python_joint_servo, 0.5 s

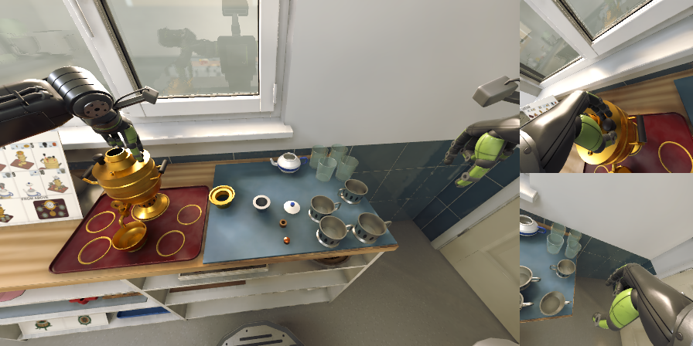R joints 124 93 -84 124 79 -105 52, 341 -442 302, -1 -1 -100, 88 -48 0, 38, tips 15 10 124, 15 84 125, 6 43 74, -10 40 66, -22 39 60. L joints 116 52 -105 98 71 -82 73, 554 297 244, 0 0 -100, -89 -46 0, 28, tips 15 -25 124, 23 -68 126, 6 -68 125, -10 -41 63, -22 -40 57. Torso joints 330. Base. Head -6 42. Camera 105 -10 545, 74 -7 -67, -10 -100 0
right.servo_j([2.169, 1.619, -1.471, 2.166, 1.372, -1.824, 0.914])
right.gripper.move(0.038)
right.move_thumb(0.015, 0.010, 0.124)
right.move_index(0.015, 0.084, 0.125)
right.move_middle(0.006, 0.043, 0.074)
right.move_ring(-0.010, 0.040, 0.066)
right.move_little(-0.022, 0.039, 0.060)
left.servo_j([2.029, 0.904, -1.835, 1.712, 1.248, -1.431, 1.282])
left.gripper.move(0.028)
left.move_thumb(0.015, -0.025, 0.124)
left.move_index(0.023, -0.068, 0.126)
left.move_middle(0.006, -0.068, 0.125)
left.move_ring(-0.010, -0.041, 0.063)
left.move_little(-0.022, -0.040, 0.057)
torso.move(0.330)
base.move(0.000, 0.000, 0.000)
head.move(-0.099, 0.735)

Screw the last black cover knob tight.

right.move_thumb(0.015, 0.011, 0.124)
right.move_index(0.015, 0.083, 0.125)
right.move_middle(0.006, 0.043, 0.075)
right.move_little(-0.021, 0.039, 0.060)
left.servo_j([2.028, 0.900, -1.834, 1.707, 1.250, -1.435, 1.277])
left.gripper.move(0.020)
left.move_thumb(0.015, -0.028, 0.125)
left.move_index(0.023, -0.062, 0.126)
left.move_middle(0.006, -0.063, 0.125)
left.move_ring(-0.010, -0.041, 0.066)
left.move_little(-0.021, -0.040, 0.060)
